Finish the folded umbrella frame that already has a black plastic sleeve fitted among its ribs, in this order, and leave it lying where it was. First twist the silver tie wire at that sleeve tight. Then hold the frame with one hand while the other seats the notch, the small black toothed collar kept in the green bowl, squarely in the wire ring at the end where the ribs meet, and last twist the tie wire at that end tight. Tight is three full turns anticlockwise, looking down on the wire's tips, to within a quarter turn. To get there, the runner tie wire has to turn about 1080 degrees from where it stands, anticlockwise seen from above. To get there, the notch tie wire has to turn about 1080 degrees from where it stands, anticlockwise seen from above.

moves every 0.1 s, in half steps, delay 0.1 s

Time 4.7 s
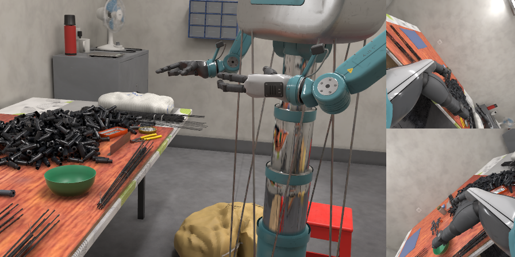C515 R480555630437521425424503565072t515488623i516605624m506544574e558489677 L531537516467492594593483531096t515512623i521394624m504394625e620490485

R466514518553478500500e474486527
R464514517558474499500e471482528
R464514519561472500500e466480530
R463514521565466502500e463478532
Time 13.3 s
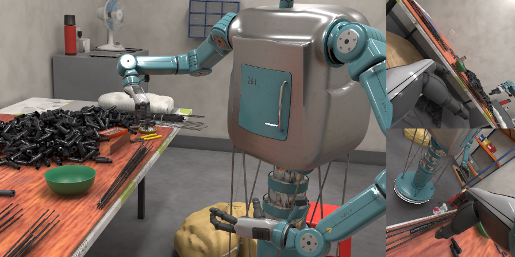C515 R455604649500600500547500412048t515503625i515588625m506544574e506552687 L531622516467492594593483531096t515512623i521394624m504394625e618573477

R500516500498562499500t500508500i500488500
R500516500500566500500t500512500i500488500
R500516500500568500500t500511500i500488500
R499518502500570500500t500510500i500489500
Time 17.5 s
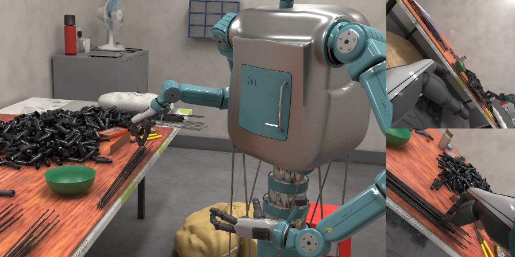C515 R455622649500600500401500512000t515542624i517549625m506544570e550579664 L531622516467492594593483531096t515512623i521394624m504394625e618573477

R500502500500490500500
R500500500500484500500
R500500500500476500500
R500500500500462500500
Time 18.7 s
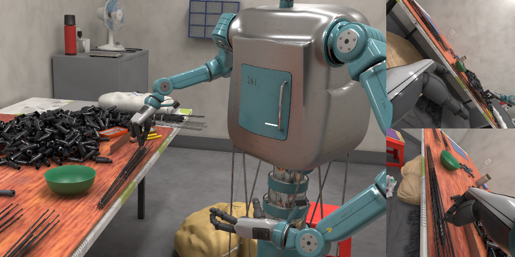C515 R455623649500600500428500431000t515543624i517550625m506544565e534551691 L531622516467492594593483531096t515512623i521394624m504394625e618573477

R501502498500436500500m500501499
R501500498500436500500
R500500500500436500500
R500502500500436500500
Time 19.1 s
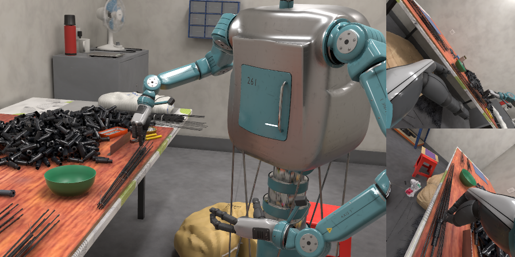C515 R455622649500600500467500406000t514542624i517549625m506545563e524550692 L531622516467492594593483531096t515512623i521394624m504394625e618573477

R501502498500438500500t502508497i501492497
R500500500500438500500t502509497
R500500500501436498500i501491497
R500502500501436498500i501492497e433480487
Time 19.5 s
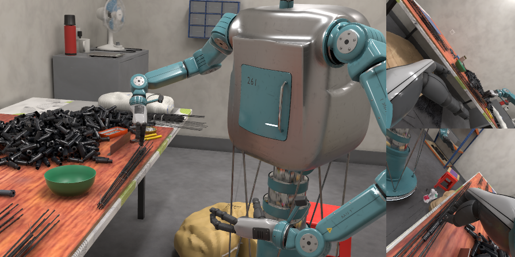C515 R455622649499600499519500402000t514542624i517549625m506545563e509549689 L531622516467492594593483531096t515512623i521394624m504394625e618573477

R500502500500438500500t502506498i501495498
R500500500500442500500t502505499i500497499m500499501
R500500500502450501500t503506499i501496499m500499502
R500502500502460501500t502505499i500497499m500499503
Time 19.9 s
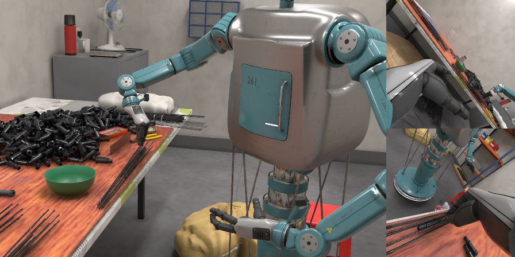C515 R455622648500600500560500420000t513541624i517547624m506545564e497546686 L531622516467492594593483531096t515512623i521394624m504394625e618573477

R500502500500472500500
R500502500500484500500t502506498
R500502500500492500500t502507498i501495498
R500500500500498500500t502508497i501494497m500500499
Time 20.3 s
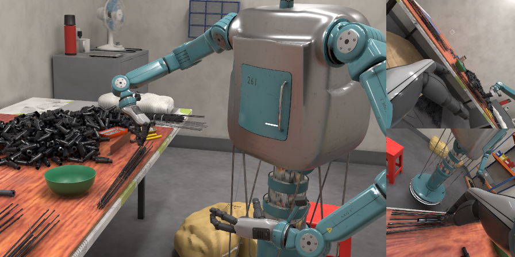C515 R455622649500600500573500432000t513542625i517548625m506544566e494545685 L531622516467492594593483531096t515512623i521394624m504394625e618573477

Rt502509497i501493497m500501498
Rt503510497i502492497
Rt502504499i501497499m500500501
Rt501500500i500501500m500499503
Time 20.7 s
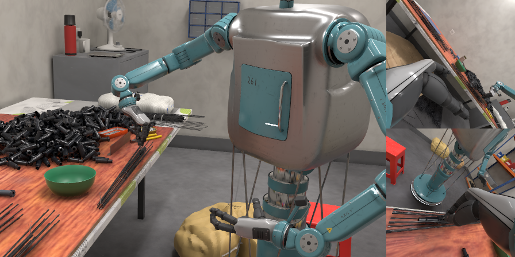C515 R455622649500600500574500432000t513543624i517548624m506545564e494545685 L531622516467492594593483531096t515512623i521394624m504394625e618573477

R500502500500502500500t500497500i499503500m500499504
R500502500500504500500t501496500i499504500
R500502500500504500500t501496500i499504500
R500500500500506500500t501496500i499504500
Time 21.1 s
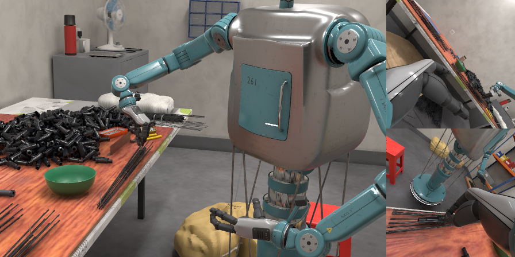C515 R455622649500600500573500431000t513541624i517550624m506544568e494545685 L531622516467492594593483531096t515512623i521394624m504394625e618573477

R500500500500514500500t501491500i498511501m500500502
R500500500500524500500t501489500i498516501
R498500499500540500500t501491500i499511501m500500502
R500500500500560500500m500500502
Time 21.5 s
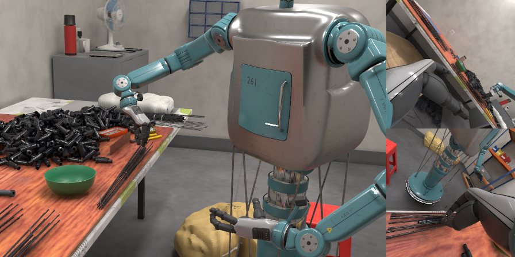C515 R455623649500600500565500424005t514532624i516560625m506544570e497546686 L531622516467492594593483531096t515512623i521394624m504394625e618573477

R500500500500576500500m500500502e566508523
R500500500500582500500m500500502
R500500500500584500500m500500502
R499500502500584500500m500500502
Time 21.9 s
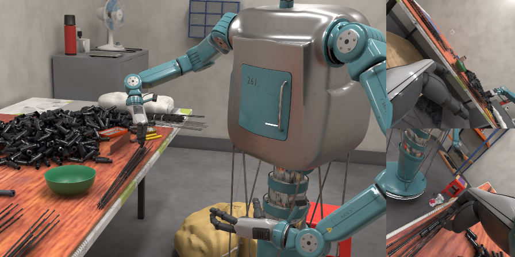C515 R455623648500600500519500402012t515527624i515566626m506544572e509548690 L531622516467492594593483531096t515512623i521394624m504394625e618573477

R499500502499582502500
R499500502499582502500
R500500500498584499500
R500500500498584499500e570524487
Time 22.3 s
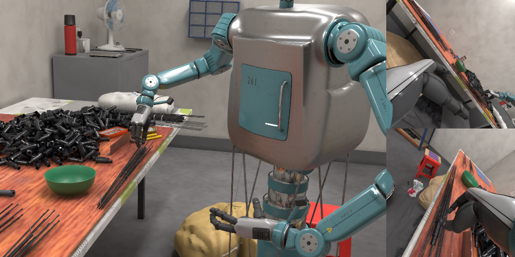C515 R455623649500600501459501409013t515527624i515566626m506544574e526550692 L531622516467492594593483531096t515512623i521394624m504394625e618573477

R501500498500582500500e577552468
R501500498499584502500
R500500500500584500500
R499500502500584500500
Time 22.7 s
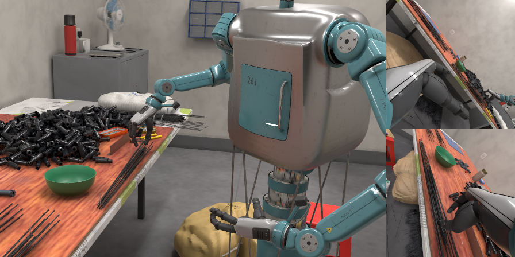C515 R455623649500600500414500449013t515527624i515566626m506544574e541559686 L531622516467492594593483531096t515512623i521394624m504394625e618573477

R499502502500580500500e538582410
R502502501500570500500
R502502501503556499500e509550433
R499500502503540499500e497526465
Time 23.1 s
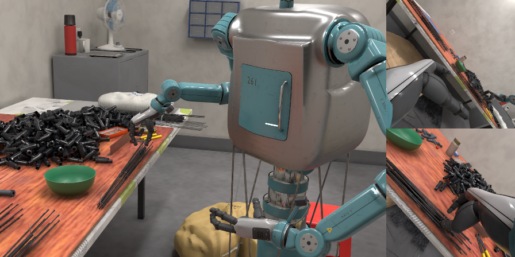C515 R455622649499600499400500505013t515527624i515566626m506544574e550576668 L531622516467492594593483531096t515512623i521394624m504394625e618573477

R499500502502524501500e493508491
R500502500500510500500
hold
hold
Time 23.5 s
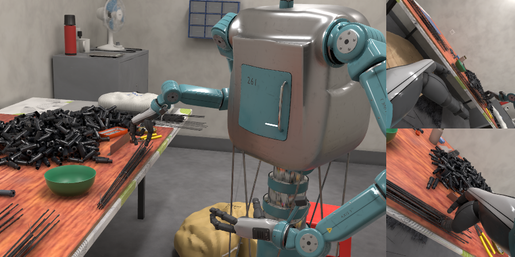C515 R455623649499600500403499525013t515527624i515566626m506544574e550579663 L531622516467492594593483531096t515512623i521394624m504394625e618573477

hold
Rt500505500i500495500
R498500499500502500500
Ri500494500
R501500498501502498500t500504500i500494500
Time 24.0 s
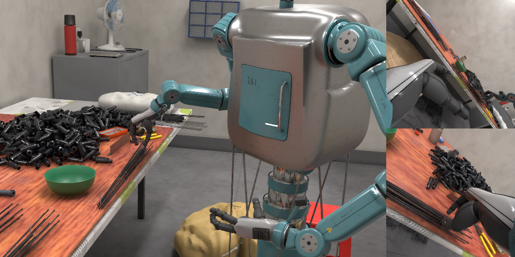C515 R455623649499600500403500526007t515531624i515562626m506544574e549579663 L531622516467492594593483531096t515512623i521394624m504394625e618573477

Rt500504500i501494500
Ri501494500
R500500500500498500500t500504500i501494500
Rt500504500i501495499
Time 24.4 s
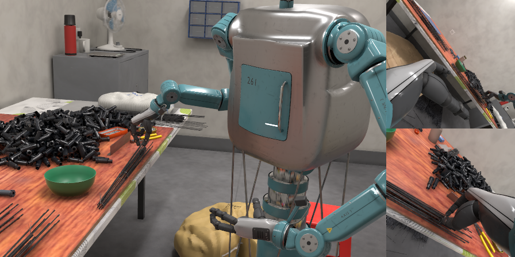C515 R455623649500600500403500526000t515535624i516555626m506544574e549580663 L531622516467492594593483531096t515512623i521394624m504394625e618573477

R499500502500498500500t500504500
R500500500500496500500t500504500
R500500500500492500500t500504500
R500500500499488502500t500500499i499501500
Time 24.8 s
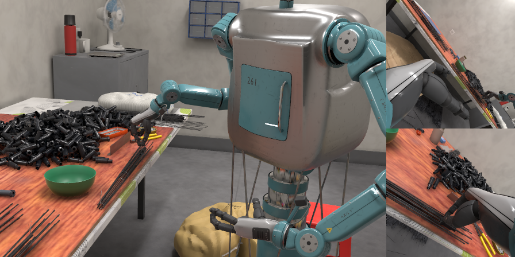C515 R455623649500600500403500523000t515540625i517552625m506544574e549579664 L531622516467492594593483531096t515512623i521394624m504394625e618573477

R498500499499480502500t500503499i500496499m500500499
R500500500500470500500m500500497
R500500500500456500500
R500500500500444500500t500503499m500500497
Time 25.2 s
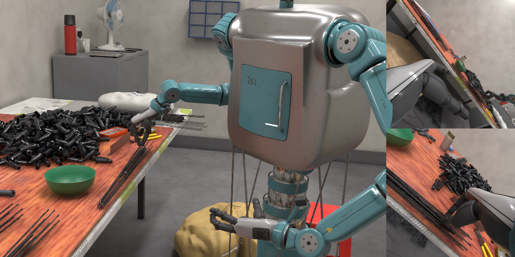C515 R455623649500600500400500500000t515540624i517551625m506544572e548572673 L531622516467492594593483531096t515512623i521394624m504394625e618573477

R500500500500438500500t501504499i501496499m500500497
R500500500500438500500i501495498m500500497
R498500499498438499500t500504499m500500497
R498502499498438499500t500505498m500500497e446434547
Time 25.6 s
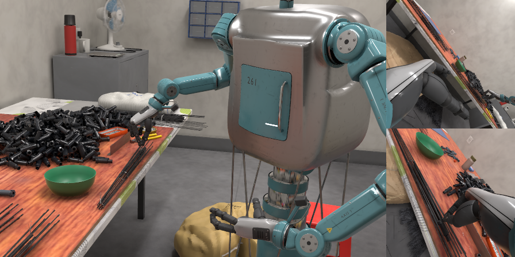C515 R455622649500600500408500461000t516541624i517549625m506544569e543560685 L531622516467492594593483531096t515512623i521394624m504394625e618573477

R500502500500438500500t500506498m500500497e459470520
R500500500500438500500t500507498i501495498m500500497e466494505
R501500498500436500500t500507498i501493498e465506498
R501500498498436499500i501492497m500501498
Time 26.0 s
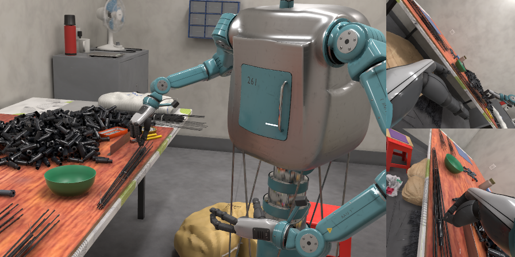C515 R455623649500600500435500424000t516542624i517549625m506544565e533551691 L531622516467492594593483531096t515512623i521394624m504394625e618573477

R501500498498436499500t499507497
R501502498500436500500t501509497i502491497
R500502500500438500500t501508498i501494498m500500499
R500500500500438500500t501509497i501493497
